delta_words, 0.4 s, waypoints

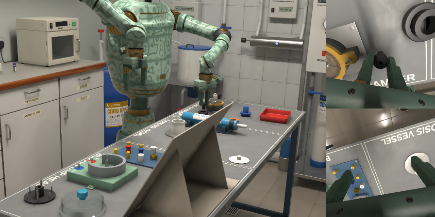R -105 377 1765, 0 100 0, 52 0 85, 110. L 221 541 2146, -1 100 0, -83 -1 -56, 25. Base. Camera 601, 1 26 97, 100 -3 0

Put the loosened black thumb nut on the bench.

R right 0 L down 25 cw 22 close 13
